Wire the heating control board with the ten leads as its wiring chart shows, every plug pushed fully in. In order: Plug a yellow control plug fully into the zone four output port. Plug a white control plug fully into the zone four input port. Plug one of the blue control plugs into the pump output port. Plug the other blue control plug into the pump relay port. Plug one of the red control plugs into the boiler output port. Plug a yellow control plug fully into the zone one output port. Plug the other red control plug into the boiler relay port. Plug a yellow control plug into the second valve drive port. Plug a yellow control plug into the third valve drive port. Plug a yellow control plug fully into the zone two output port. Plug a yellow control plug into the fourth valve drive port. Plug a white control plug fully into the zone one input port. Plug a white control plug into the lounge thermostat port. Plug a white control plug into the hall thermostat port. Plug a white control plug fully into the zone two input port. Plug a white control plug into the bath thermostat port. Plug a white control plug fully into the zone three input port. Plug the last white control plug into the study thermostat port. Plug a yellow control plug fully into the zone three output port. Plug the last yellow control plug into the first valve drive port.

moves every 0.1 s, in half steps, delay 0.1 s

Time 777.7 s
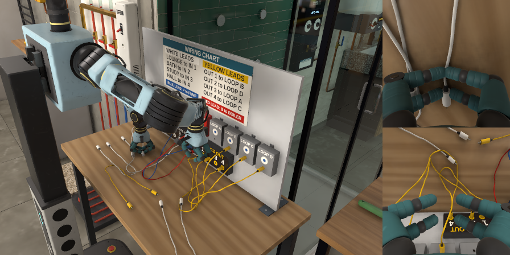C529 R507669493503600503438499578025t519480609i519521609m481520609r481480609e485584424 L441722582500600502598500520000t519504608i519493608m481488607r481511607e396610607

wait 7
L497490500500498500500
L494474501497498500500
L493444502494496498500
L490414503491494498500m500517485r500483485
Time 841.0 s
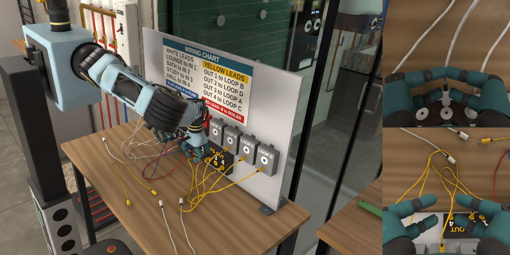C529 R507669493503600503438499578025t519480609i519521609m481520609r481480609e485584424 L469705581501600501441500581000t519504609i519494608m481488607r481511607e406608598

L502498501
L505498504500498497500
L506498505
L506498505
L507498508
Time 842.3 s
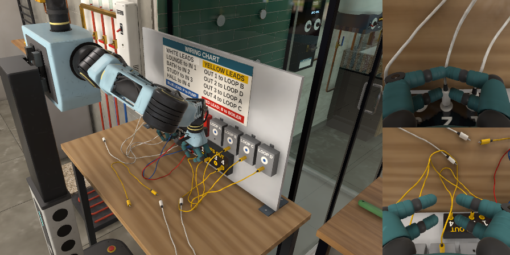C529 R507669493503600503438499578025t519480609i519521609m481520609r481480609e485584424 L473704584502600501441500580000t519504609i519494608m481488607r481511607e408608596

L516498515
hold
hold
L502498504
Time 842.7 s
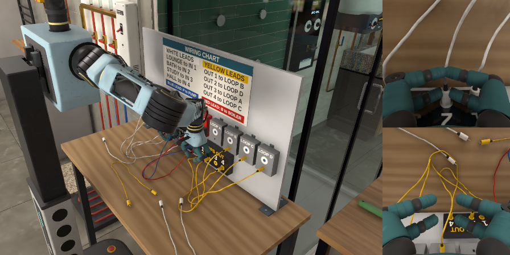C529 R507669493503600503438500578025t519480609i519521609m481520609r481480609e485584424 L474704585502600501440501580000t519504609i519494608m481488607r481511607e409609594

L496498499
hold
L496498499
hold
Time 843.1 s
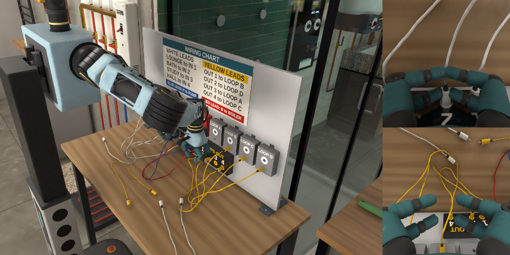C529 R507669493503600503438499578025t519480609i519521609m481520609r481480609e485584424 L474704585502600501440501580000t519504609i519494608m481488607r481511607e409608595

hold
hold
hold
Lt500490490i500516485m500516487r500484487
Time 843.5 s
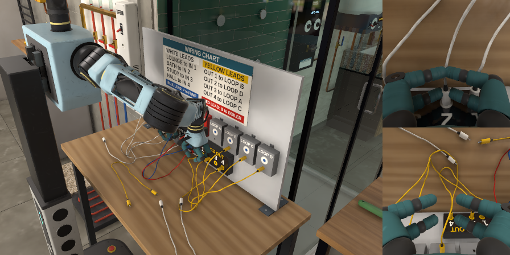C529 R507669493503600503438499578025t519480609i519521609m481520609r481480609e485584424 L474704585502600501440501580000t519504609i519494608m481488607r481511607e409608595

Lt500499495i500506493m500507494r500493494
Lt500511499i500492499m500496500r500505500
Lt500512501i500486501m500492502r500509502
Lt500514502i500484502m500491501r500509502
Lt500508502i500490502
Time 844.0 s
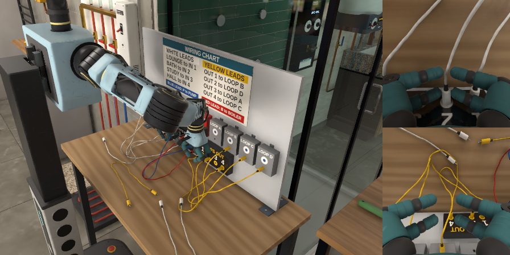C529 R507669493503600503438499578025t519480609i519521609m481520609r481480609e485584424 L474704585502600501440501580013t519515608i519486608m481484608r481516608e409608595

Li500496501m500498501r500503501
Lr500501500
Li500501500m500501500
hold
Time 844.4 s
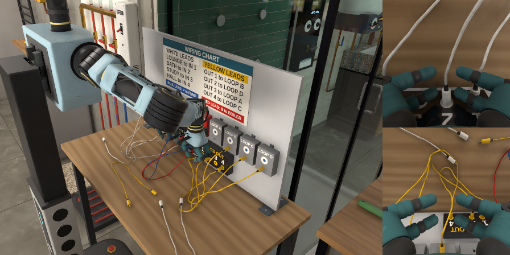C529 R507669493503600503438499578025t519480609i519521609m481520609r481480609e485584424 L474704585502600501441500580025t519520610i519479609m481480609r481520609e409608595

L496494499
L491486495501500498500
L482470491504498498500
L465448483504494498500
L436430485504478498500e459454580
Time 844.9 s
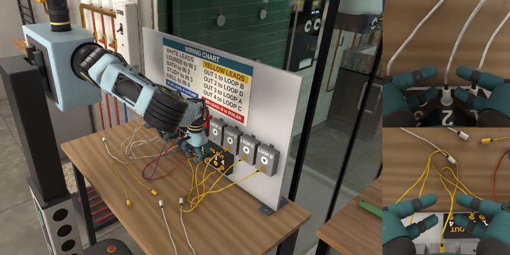C529 R507669493503600503438499578025t519480609i519521609m481520609r481480609e485584424 L473702584502600502440500580024t519520610i519480609m481480609r481521609e408607597

L399420492501458498500e435448599
L367426510497438500500e407450605
L347440529494426501500
L336456543493422502500
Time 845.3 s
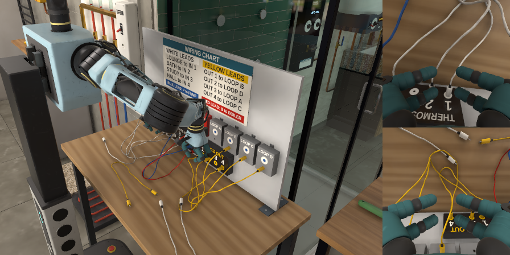C529 R507669493503600503438499578025t519480609i519521609m481520609r481480609e485584424 L458690583503600504424500565024t519520610i519480609m481480609r481521609e399600612

L334464552495420503500r500499500
L333470554495420503500
L334470555495418503500
L333472556495418503500
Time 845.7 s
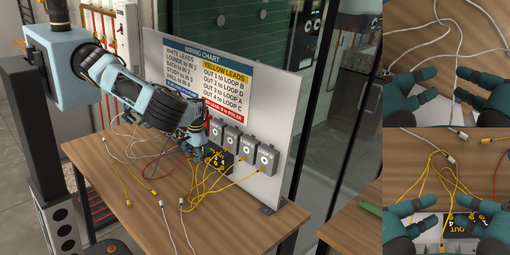C529 R507669493503600503438499578025t519480609i519521609m481520609r481480609e485584424 L432684591502600502404502527024t519520610i519480609m481480609r481520609e376595625

L333472556495418503500
L334484555495420503500
L339504551496424502500
L362544539496436502500
